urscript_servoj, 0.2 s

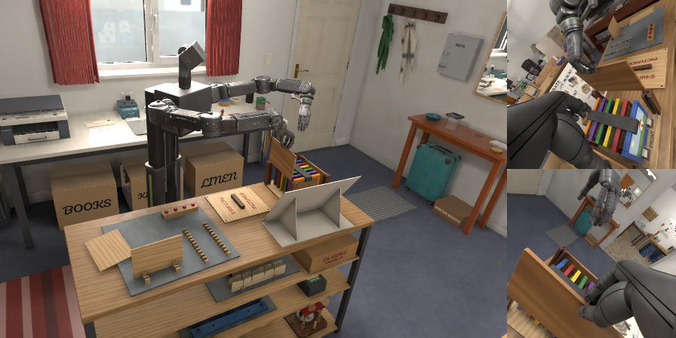R joints 96 5 -89 59 101 -56 -10, 609 108 301, -1 4 -100, 47 88 3, 2, tips 13 29 105, 18 44 106, 3 44 105, -11 44 103, -23 40 92. L joints 106 52 -99 63 128 -78 -59, 591 321 340, 0 0 -100, -37 93 0, 81, tips 13 10 103, 18 -89 104, 3 -90 105, -11 -90 102, -24 -88 86. Torso joints 826. Base. Camera 1264 -1444 1079, -41 77 -48, 86 51 9
servoj([1.6688, 0.0897, -1.5490, 1.0232, 1.7697, -0.9835, -0.1706]) # right
rq_move(249) # right
set_thumb([0.013, 0.029, 0.105]) # right
set_index([0.018, 0.044, 0.106]) # right
set_middle([0.003, 0.044, 0.105]) # right
set_ring([-0.011, 0.044, 0.103]) # right
set_little([-0.023, 0.040, 0.092]) # right
servoj([1.8540, 0.9129, -1.7306, 1.0935, 2.2424, -1.3616, -1.0356]) # left
rq_move(0) # left
set_thumb([0.013, 0.010, 0.103]) # left
set_index([0.018, -0.089, 0.104]) # left
set_middle([0.003, -0.090, 0.105]) # left
set_ring([-0.011, -0.090, 0.102]) # left
set_little([-0.024, -0.088, 0.086]) # left
set_torso([0.826])
set_base([0.000, 0.000, 0.0000])

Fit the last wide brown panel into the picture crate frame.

servoj([1.6574, 0.0791, -1.5410, 0.9889, 1.7777, -0.9901, -0.2077]) # right
rq_move(255) # right
set_thumb([0.015, 0.041, 0.101]) # right
set_index([0.017, 0.039, 0.104]) # right
set_middle([0.004, 0.042, 0.104]) # right
set_ring([-0.010, 0.042, 0.102]) # right
servoj([1.8541, 0.9134, -1.7307, 1.0943, 2.2423, -1.3614, -1.0353]) # left
set_base([0.000, 0.000, -0.0004])
